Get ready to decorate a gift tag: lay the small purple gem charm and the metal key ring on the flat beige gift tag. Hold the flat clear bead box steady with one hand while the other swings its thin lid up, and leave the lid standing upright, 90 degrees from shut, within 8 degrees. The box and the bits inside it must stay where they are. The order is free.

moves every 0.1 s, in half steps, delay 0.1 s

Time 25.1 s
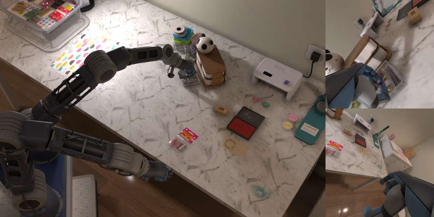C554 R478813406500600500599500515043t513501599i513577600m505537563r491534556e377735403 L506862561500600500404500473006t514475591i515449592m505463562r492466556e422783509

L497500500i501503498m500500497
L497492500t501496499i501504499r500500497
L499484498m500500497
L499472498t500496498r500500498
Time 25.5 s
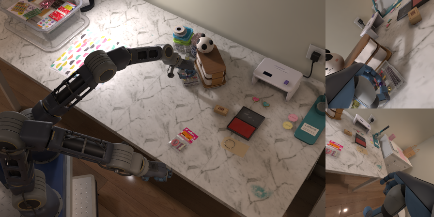C554 R478813406500600500599500515043t513501599i513577600m505537563r491534556e377735403 L506861561500600500404500473006t514475590i515450591m505463560r492466553e422783509

L499464498t500495498i500505498m500500497r500500498
L498474501
Lm500500497r500500498
hold
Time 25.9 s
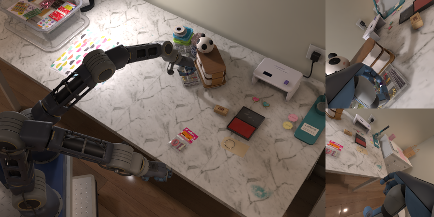C554 R478813406500600500599500515043t513501599i513577600m505537563r491534556e377735403 L506856561500600500404500473006t515475591i515450592m505463556r492466551e421781508

hold
L497484472502502499500m500499499r500499498
L497472445500504497500
L508472427501506494500
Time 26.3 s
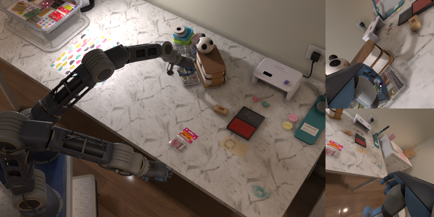C554 R478813406500600500599500515043t513501599i513577600m505537563r491534556e377735403 L506854557501600500403501474006t515475591i515450592m505463554r492465549e421779507

L518482420501506494500
L528486410501506494500
L533488406499506496500
L537490405501508494500
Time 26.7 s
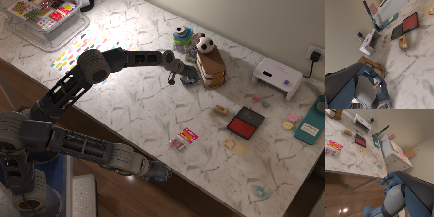C554 R478813406500600500599500515043t513501599i513577600m505537563r491534556e377735403 L510851539505600501402505478006t515475591i515450592m505462554r492465548e419771499

L540494406501508494500
L540496406501508494500
L541498408501508494500
L544500408501506494500e522512446
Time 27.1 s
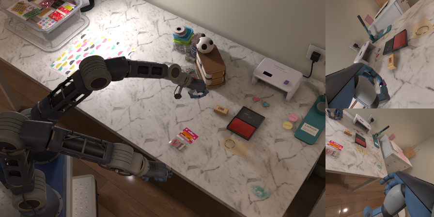C554 R478813406500600500599500515043t513501599i513577600m505537563r491534556e377735403 L519850520509600501402509484006t515475591i515450592m505462554r492465548e422770489

L545502410501506494500e524518445
L545504410501508494500
L547504413501508494500
L549508412501508494500
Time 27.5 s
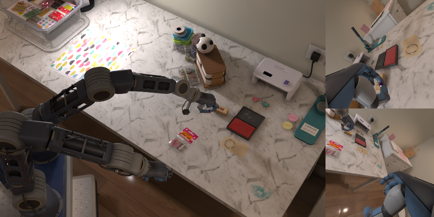C554 R478813406500600500599500515043t513501599i513577600m505537563r491534556e377735403 L529851500513599501401513489006t515475591i515450592m505462554r492465548e426773479

L550512413501506494500
L551514415501506494500
L553516416501506494500
L556522421
